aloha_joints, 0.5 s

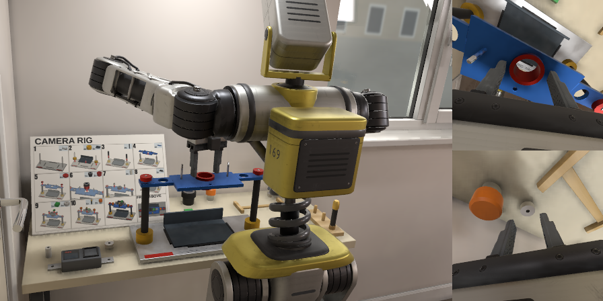R joints 69 31 -100 40 -66 50 123, 594 -283 49, 20 28 -94, -82 57 0, 40. L joints 98 33 -106 122 -90 76 -77, 338 89 228, 0 0 -100, 26 -97 0, 69. Torso joints 478. Base. Camera -772 477 668, 88 -36 -30, -35 -93 8
[1.718, 0.576, -1.855, 2.130, -1.573, 1.334, -1.343, 0.63, 1.208, 0.546, -1.751, 0.690, -1.159, 0.878, 2.148, 0.37, 0.478, 0.000, 0.000, 0.000]

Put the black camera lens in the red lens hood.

[1.740, 0.473, -1.848, 1.821, -1.561, 1.341, -1.543, 0.63, 1.212, 0.550, -1.753, 0.698, -1.161, 0.879, 2.154, 0.37, 0.477, 0.000, 0.000, 0.000]
